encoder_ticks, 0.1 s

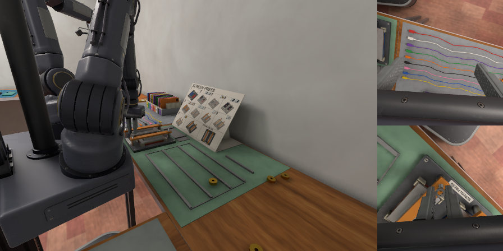R joints -58 52 -9 110 -10 34 22, 292 92 86, 0 0 -100, -61 79 0, 15. L joints 15 -1 -17 85 -17 85 -32, 321 482 364, 0 0 -100, 0 100 0, 110. Torso joints 562. Base. Camera -60 -624 408, 66 66 -35, 72 -69 4
1391,2643,1944,3304,1940,2431,2303,15,2220,2039,1860,3014,1851,3019,1686,110,562,0,0,2048

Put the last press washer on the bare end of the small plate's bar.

1390,2658,1941,3308,1936,2410,2305,13,2220,2039,1860,3014,1851,3019,1686,110,562,0,0,2048
